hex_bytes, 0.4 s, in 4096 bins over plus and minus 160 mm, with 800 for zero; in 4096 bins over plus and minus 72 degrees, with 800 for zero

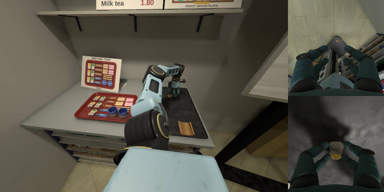R 239 475 655, 0 100 0, 25 0 -97, 34, tips 19 -24 131, 19 26 131, -19 23 130, -19 -23 130. L -247 245 -348, 0 100 -1, -63 0 78, 40, tips 19 28 131, 19 -28 131, -19 -28 131, -19 28 131. Base. Head -83 37. Camera 1315, 0 60 80, 100 0 0

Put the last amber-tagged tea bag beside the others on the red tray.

7FD800777800800800B94800800800800800800800800800800800800800800800800800800A4C800800800800800800800800800800800800800800800800800
